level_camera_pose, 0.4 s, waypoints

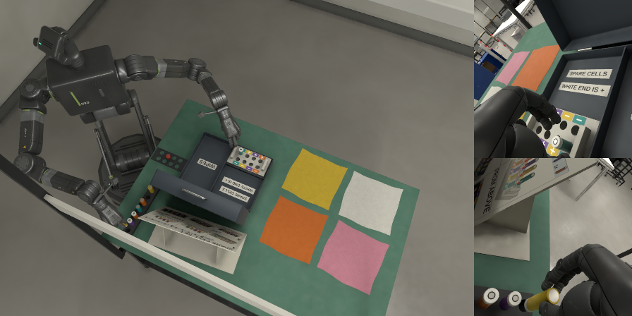R -526 1629 503, 1 100 1, 68 0 -73, 13, tips 15 32 124, 24 58 126, 6 61 125, -10 42 57, -22 41 51. L -49 1624 900, 10 99 -8, -43 11 89, 38, tips 15 -20 125, 24 -74 126, 6 -73 126, -10 -40 66, -21 -39 60. Base. Camera 2564, -1 90 45, 100 1 0
R368907376501600501568500427013t500500500i500500500m500500500r500500500l500500500 L488906475510599492457511589038t500500500i500500500m500500500r500500500l500500500 B500500500

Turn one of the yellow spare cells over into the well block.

R370898390514598510567498425000t502514496i498492497m500493497r500501499 L471900477489598483455510589038t500501500r500500499
